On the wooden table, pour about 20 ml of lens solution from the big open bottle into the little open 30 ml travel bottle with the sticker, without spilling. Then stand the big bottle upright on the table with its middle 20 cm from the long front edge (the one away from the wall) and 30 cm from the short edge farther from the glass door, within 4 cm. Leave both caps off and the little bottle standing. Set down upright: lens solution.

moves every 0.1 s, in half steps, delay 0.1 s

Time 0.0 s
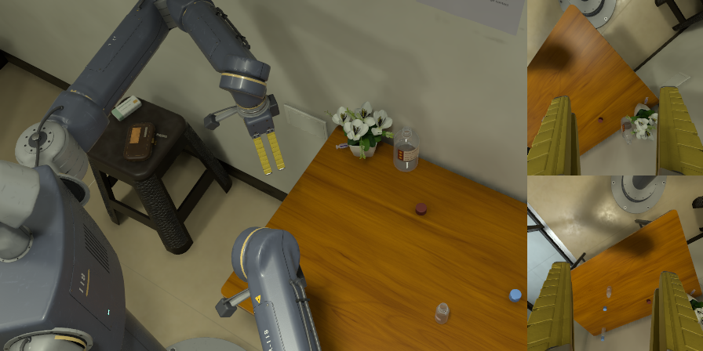C557 R461785356500600500470500595110e472739271 L451796456500600500469500595110e404747528

hold
Le502508500
Le504522499
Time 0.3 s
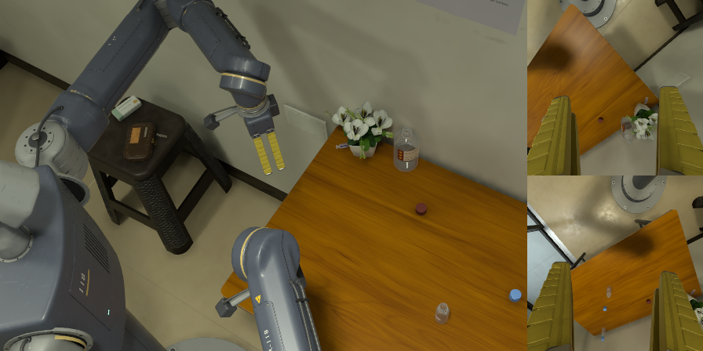C557 R461785356500600500470500595110e472739271 L451796456500600500469500595110e404748528

Le505532497
Le505536497
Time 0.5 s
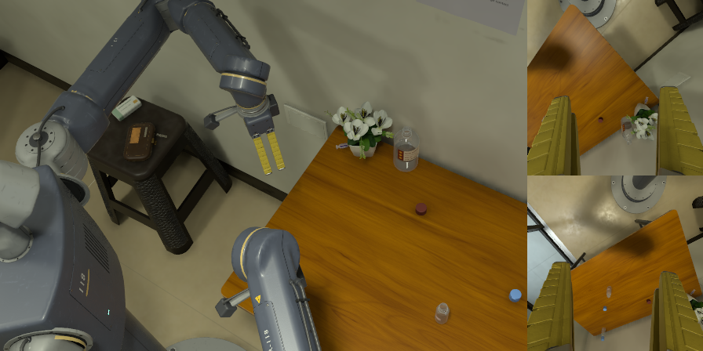C557 R461785356500600500470500595110e472739271 L451796456500600500470500595110e405751528

Le505534495
L502502500498500500469
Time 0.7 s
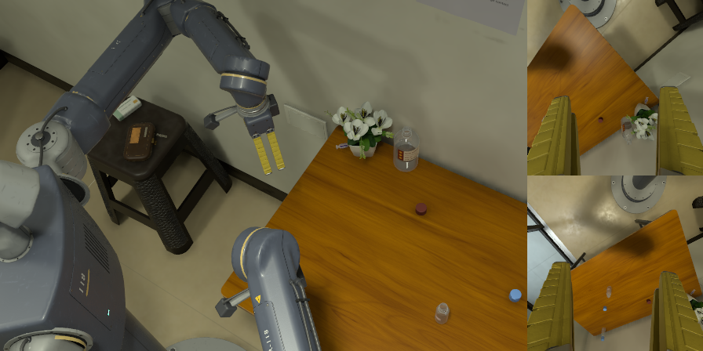C557 R461785356500600500470500595110e472739271 L451796456500600500469500595110e405755528

L511506498491498496500
L519512498481498492500
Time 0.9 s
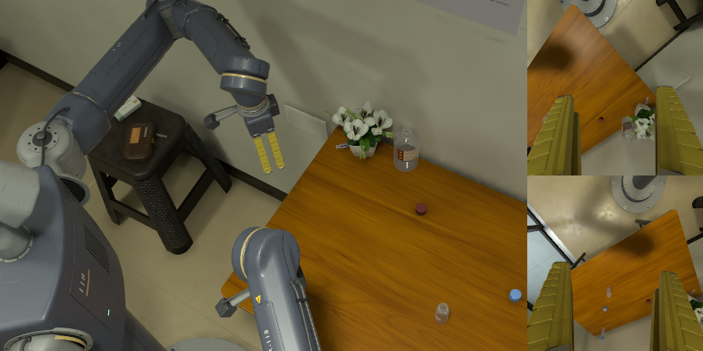C557 R461785356500600500470500595110e472739271 L451796456501600497469503595092e404757528

L528516496472496489500
L531520497466494488500
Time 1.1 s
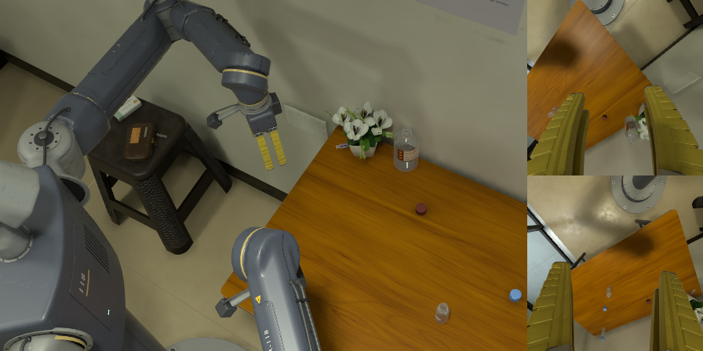C557 R461784356500600500470500595110e472739271 L455798456506599485468516593080e401761530

L532520495462490487500
L531520497462490487500
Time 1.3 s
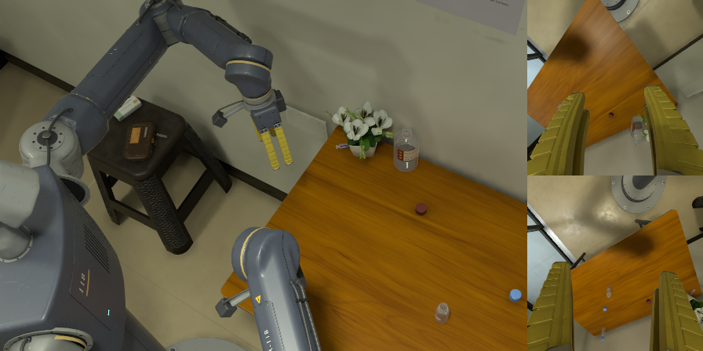C557 R461785356500600500470500595110e472739271 L457800455509596475466526590080e396766531

L530518495461488489500
L532516495463488492500
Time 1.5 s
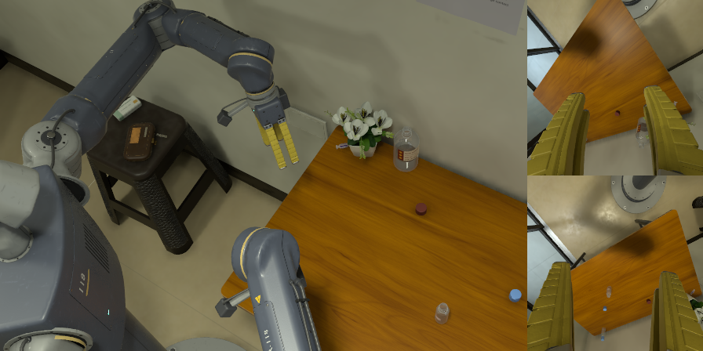C557 R461785356500600500470500595110e472739271 L461802455515590460463543583080e391771533

L530516496463486492500
L530516496463486492500
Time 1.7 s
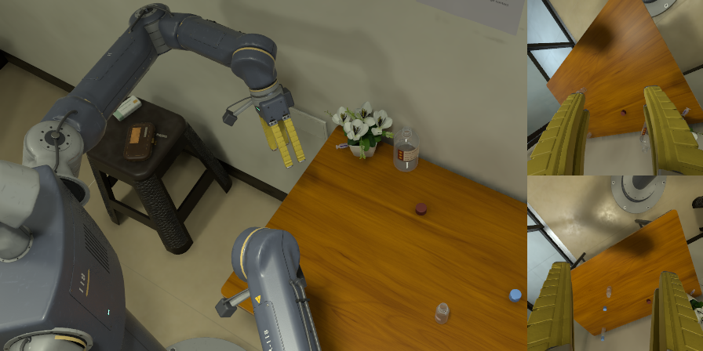C557 R461785356500600500470500595110e472739271 L465804454520584450461554575080e386775533

L528516496463484493500
L528516496463484493500e461546499
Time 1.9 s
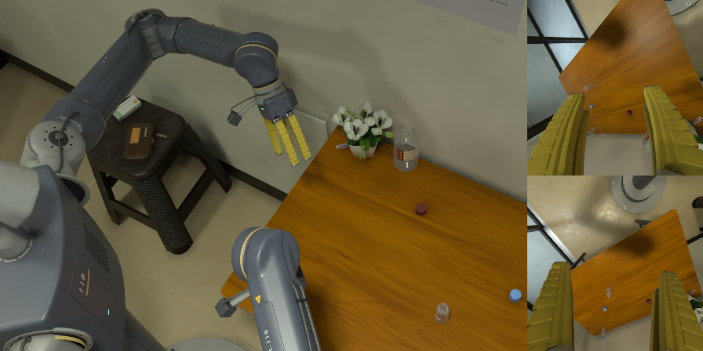C557 R461785356500600500470500595110e472739271 L467805454523578442459562567080e382779533

L527516498463482493500e462548495
L525514498464482496500
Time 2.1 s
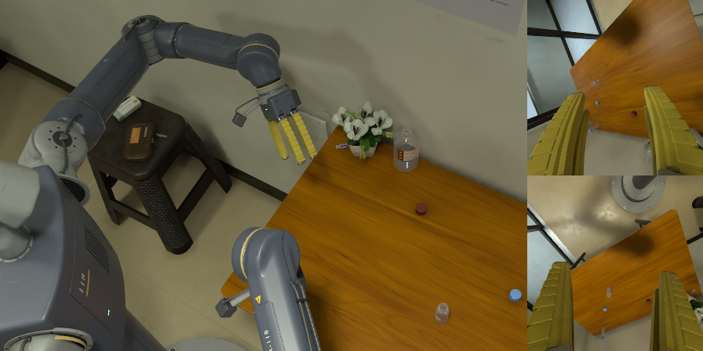C557 R461784356500600500470500595110e472739271 L470807454528570434457571556080e379784533

L525514498464482496500
L526514496464482496500
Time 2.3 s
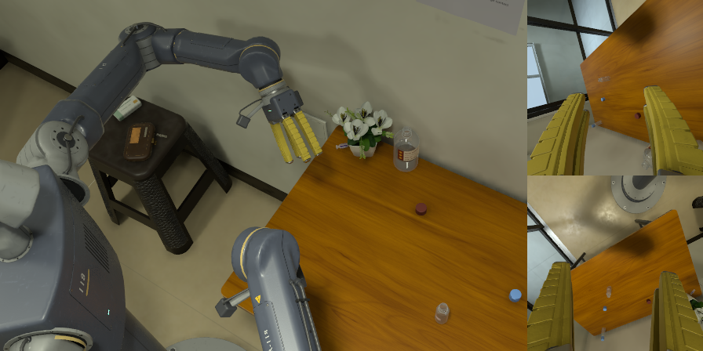C557 R461785356500600500470500595110e472739271 L472808454533560428454577543080e376788532

L525514498466480498500
L525514498465480500500
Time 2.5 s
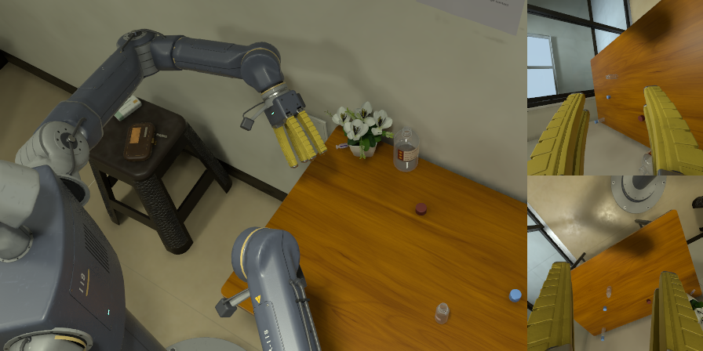C557 R461785356500600500470500595110e472739271 L475810453539551423452582530080e373793531

L525514498466480498500
L525514498466478498500
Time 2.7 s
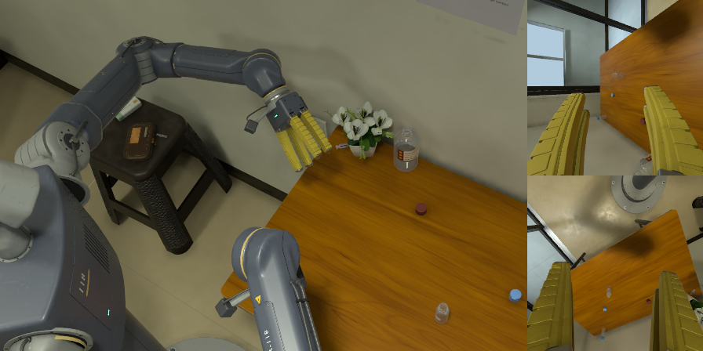C557 R461785356500600500470500595110e472739271 L477811453544541420451585516080e371798529

L525512498465478500500
L525512498465478500500
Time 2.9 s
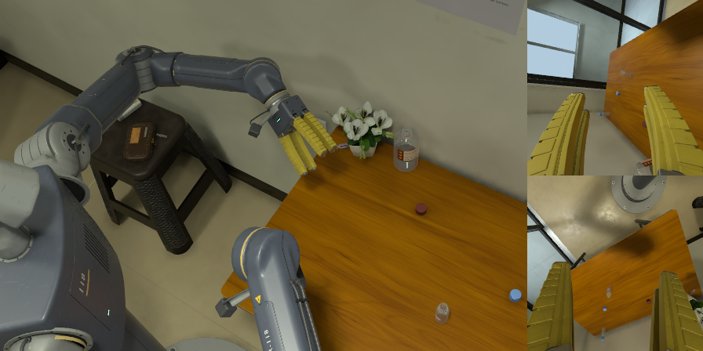C557 R461785356500600500470500595110e472739271 L480812453550531419450586502080e368804526

L525512500467478501500
L523514499467478503500
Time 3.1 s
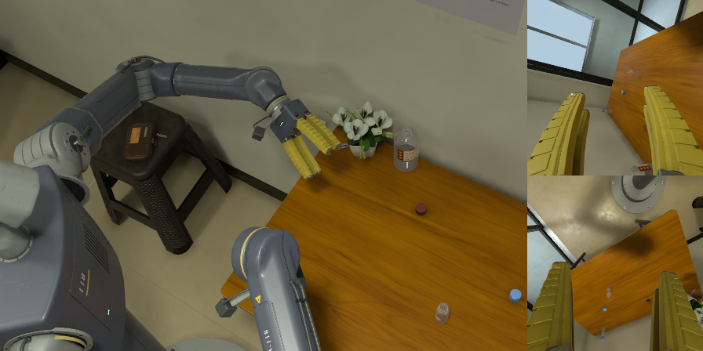C557 R461785356500600500470500595110e472739271 L483814453558520421450585484080e367810523

L523512499467476503500
L525514498469476503500
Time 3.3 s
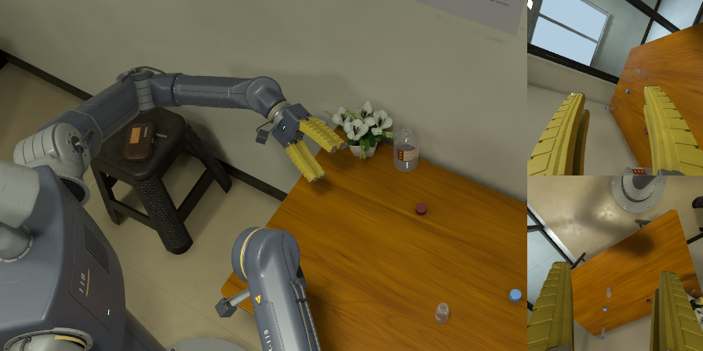C557 R461785356500600500470500595110e472739271 L485815453563513423450582473080e365816519

L525514500469476503500
L525512500469476503500
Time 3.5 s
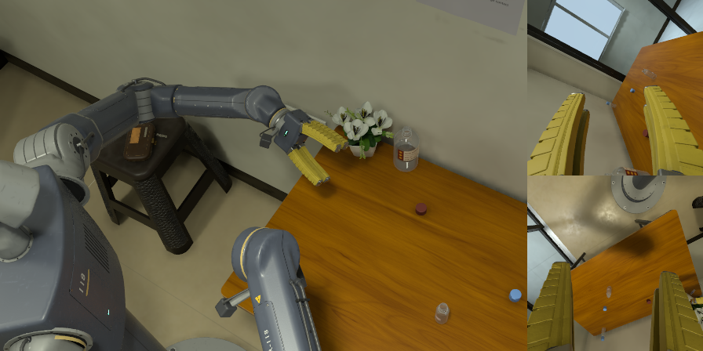C557 R461785356500600500470500595110e472739271 L488816453569505428452578460080e363822514

L523512499468474505500
L523512499468474505500
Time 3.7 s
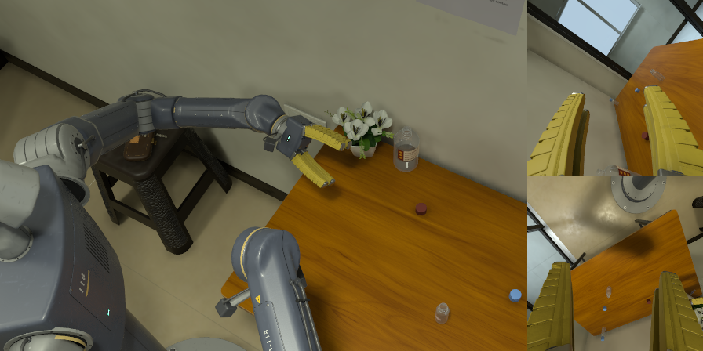C557 R461784356500600500470500595110e472739271 L490817453575499434455572448080e362827510

L523514499470474505500
L522514501470474505500
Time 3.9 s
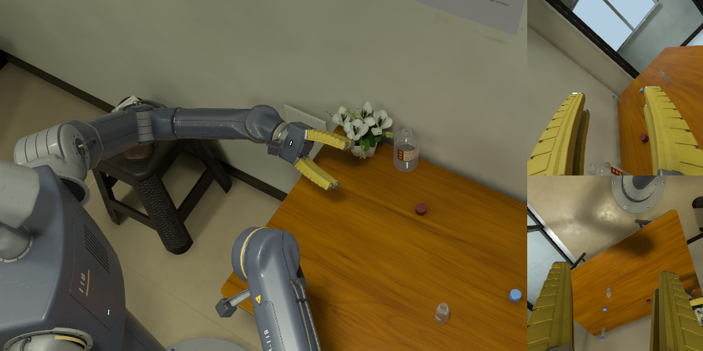C557 R461785356500600500470500595110e472739271 L493819453581493441459565436080e361832505

L523512499470472505500
L522512501470472505500
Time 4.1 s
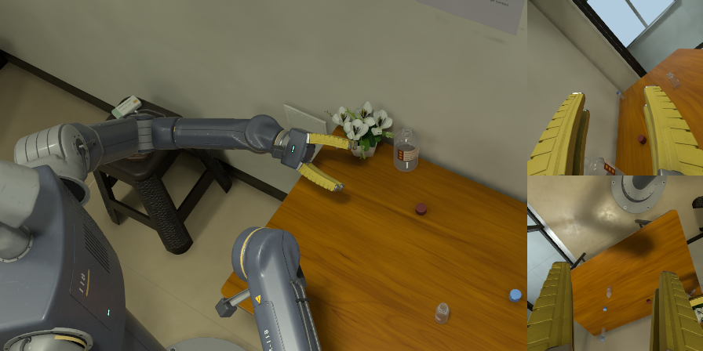C557 R461785356500600500470500595110e472739271 L495820453586489450464556426080e360836501

L522514501472472506500
L522514501472472506500
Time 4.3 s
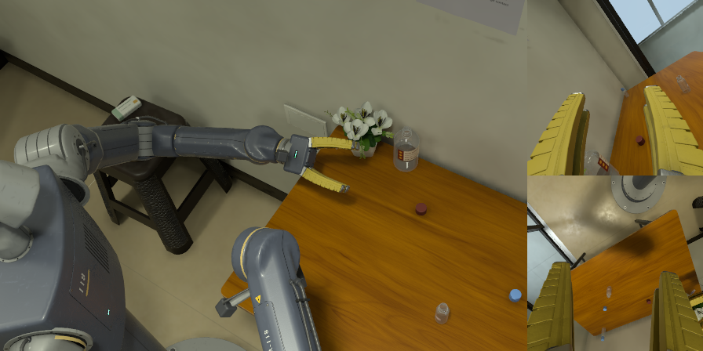C557 R461785356500600500470500595110e472738271 L497822453591486460471548417080e361837499

L522512501474470506500
L522514501474470506500
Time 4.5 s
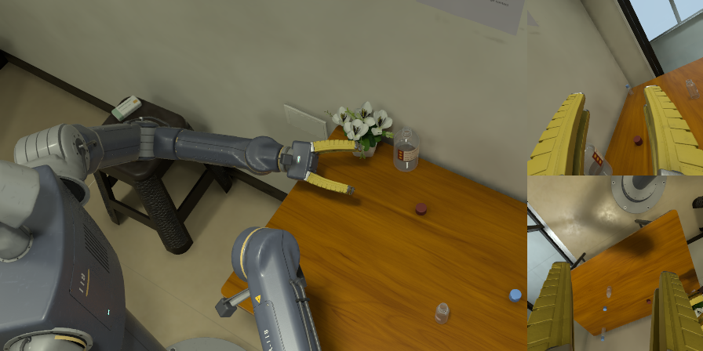C557 R461784356500600500470500595110e472738271 L500823453594485471478538410080e363836501

L522516503473470508500
L522516501473470508500
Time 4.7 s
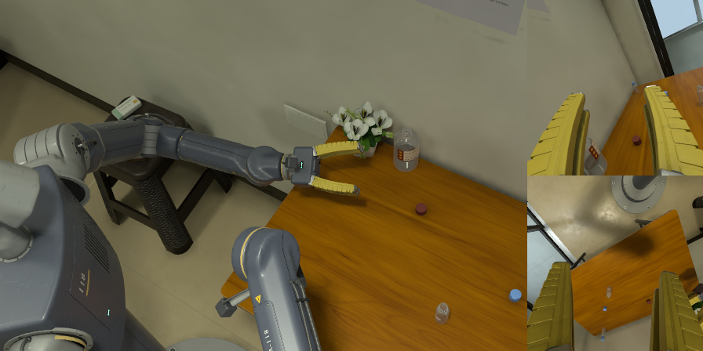C557 R461784356500600500470500595110e472738271 L502824453597485482487529405080e366836499

L522514503475470509500
L522516501477470511500
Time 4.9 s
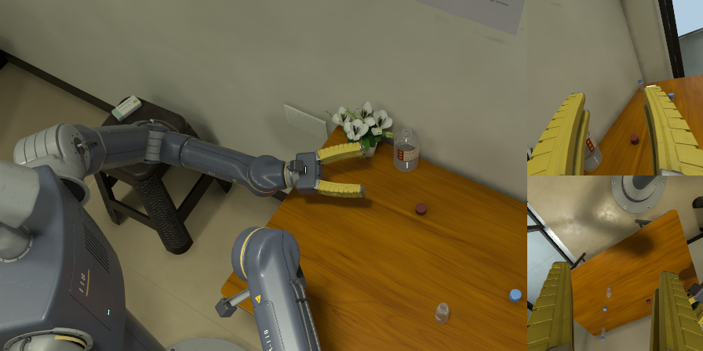C557 R461784356500600500470500595110e472738271 L505826453599488497499518402080e368839495

L522514501477468511500
L522514501477468509500
